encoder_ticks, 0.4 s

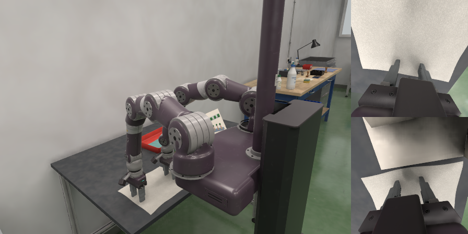R joints -12 75 18 67 -13 20 112, 485 -117 14, 0 -8 -100, -100 -3 0, 50. L joints -11 74 18 72 0 16 -78, 473 112 14, 0 0 -100, -100 -3 0, 50. Torso joints 912. Base. Camera -351 659 761, 67 -66 -34, -72 -70 -4
1913,2903,2255,2815,1906,2279,3323,50,1928,2891,2253,2864,2049,2231,1160,50,912,0,0,2048

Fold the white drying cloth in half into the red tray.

1914,2911,2253,2808,1909,2281,3319,45,1928,2900,2249,2854,2046,2237,1163,45,911,0,0,2048
